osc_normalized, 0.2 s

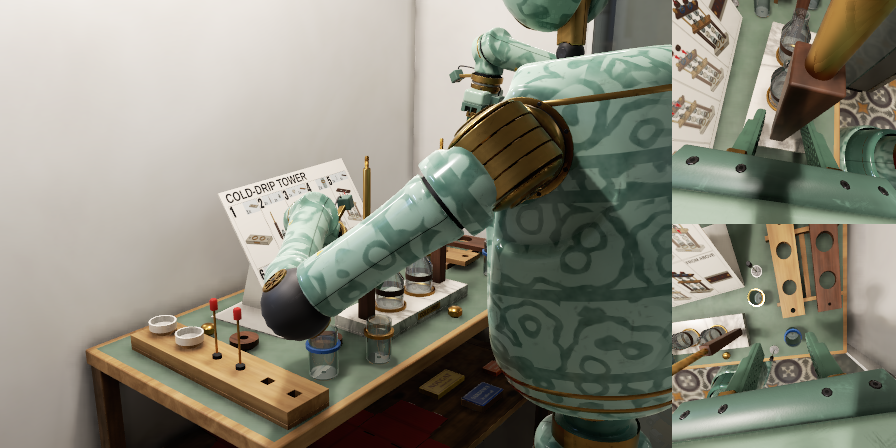R 422 -466 310, 17 0 -98, 0 -100 0, 54. L 441 -38 111, -7 -70 -71, -99 10 -1, 46. Base. Camera -215 984 564, 55 -79 -27, -82 -57 -2

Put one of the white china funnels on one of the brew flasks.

[0.000, 0.000, 0.000, 0.000, 0.000, 0.000, 0.01, 0.014, 0.111, 0.108, 0.000, 0.000, 0.000, 0.16, 0.000, 0.000, 0.000]
